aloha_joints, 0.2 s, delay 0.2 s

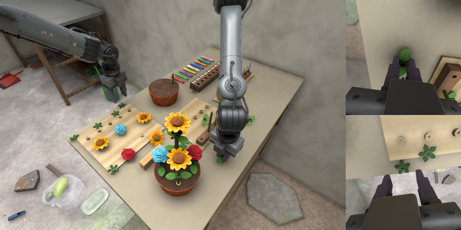R joints 26 35 -127 98 -4 -55 89, 16 -175 56, 0 0 -100, 55 -84 0, 48. L joints 18 -3 -26 39 0 -62 -38, 425 129 23, -5 11 -99, -89 -45 0, 17. Torso joints 723. Base. Camera 723 -150 601, -67 22 -71, 32 95 -2
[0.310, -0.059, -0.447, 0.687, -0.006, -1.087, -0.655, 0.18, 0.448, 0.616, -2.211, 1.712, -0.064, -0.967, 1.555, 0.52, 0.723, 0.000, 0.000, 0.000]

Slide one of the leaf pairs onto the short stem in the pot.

[0.152, -0.007, -0.441, 1.151, 0.029, -1.389, -0.597, 0.12, 0.448, 0.616, -2.211, 1.712, -0.063, -0.967, 1.555, 0.52, 0.723, 0.000, 0.000, 0.000]
